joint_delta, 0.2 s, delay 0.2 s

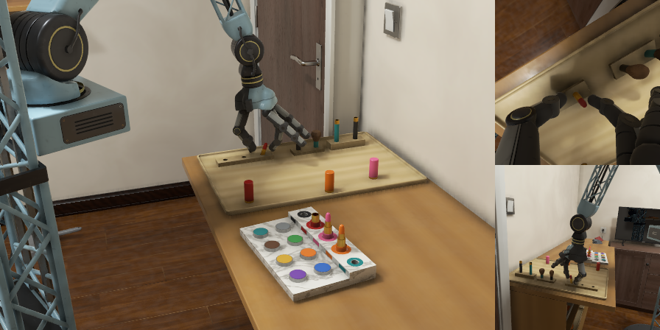R joints -20 47 -21 118 37 16 26, 636 0 49, 7 -9 -99, 56 -82 12, 37, tips 0 -32 176, 30 124 157, 0 29 178, -30 125 157. Torso joints 610. Camera -374 -1220 690, 56 72 -41, 78 -63 -4

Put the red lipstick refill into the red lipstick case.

R501501501499500499500487t500508500i500500500m500494500r500500500
